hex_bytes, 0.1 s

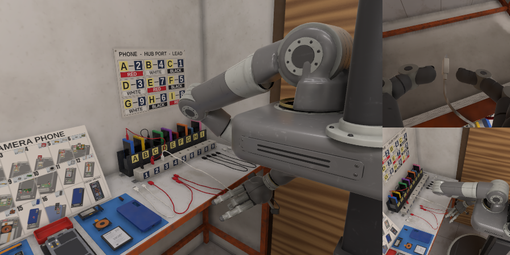R 148 568 818, -65 72 26, -65 -34 -68, 28, tips 0 -27 158, 30 123 159, 0 24 160, -30 125 157. Base. Camera 1267, -1 27 96, 100 4 0

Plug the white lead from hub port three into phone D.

8147F97EB800800800D18800800800800800800800800800800800800800800800
